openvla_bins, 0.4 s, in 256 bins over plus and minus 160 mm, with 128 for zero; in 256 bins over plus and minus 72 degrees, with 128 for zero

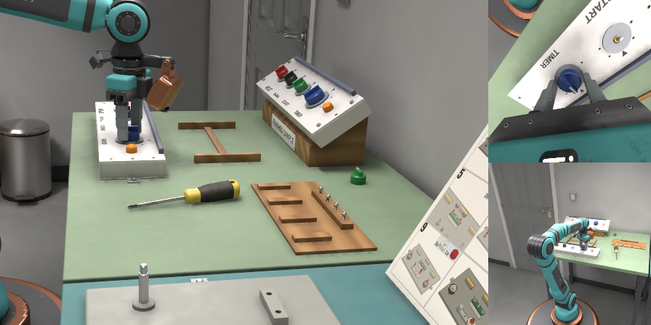R -234 -65 1417, -4 95 31, 30 -29 91, 51. Base. Camera 448, 4 -95 -31

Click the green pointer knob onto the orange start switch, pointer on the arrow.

143 107 114 131 116 124 118 128 128 128
